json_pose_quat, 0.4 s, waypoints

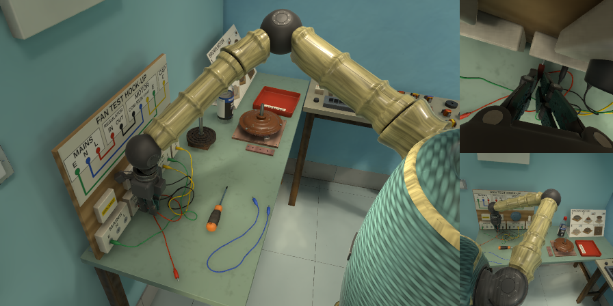R 746 22 65, 11 -4 -99, 19 -98 7, 9. Camera 234 492 835, 36 -67 -65, -87 -49 2
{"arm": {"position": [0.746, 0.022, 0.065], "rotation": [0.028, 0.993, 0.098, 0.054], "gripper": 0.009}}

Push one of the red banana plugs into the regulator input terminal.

{"arm": {"position": [0.758, 0.024, 0.065], "rotation": [0.026, 0.993, 0.103, 0.055], "gripper": 0.005}}
